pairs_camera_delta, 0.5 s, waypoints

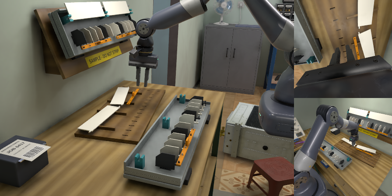R -21 -61 1154, -7 93 35, -98 -13 14, 21. Base. Camera 467, 2 -94 -34

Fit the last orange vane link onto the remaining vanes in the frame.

position x=-38 y=-5 z=+117 rotation rx=+0.5 ry=-2.1 rz=+0.4
